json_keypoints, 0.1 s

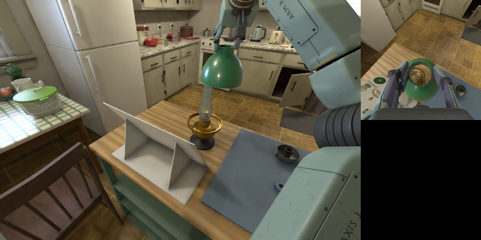R 810 179 1273, 60 28 -75, 42 -91 0, 57. Base. Head 29 35. Camera 233 42 1365, 72 39 -58, 48 -88 0
{"arm": {"points": [738.7, 146.1, 1363.1, 794.2, 214.1, 1272.7, 826.3, 144.0, 1272.5]}, "base": [0.0, 0.0, 0.000], "head": [0.499, 0.619]}

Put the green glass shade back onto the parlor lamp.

{"arm": {"points": [743.8, 181.0, 1362.8, 798.6, 247.0, 1272.4, 829.4, 186.9, 1272.3]}, "base": [-0.1, 0.0, 0.000]}
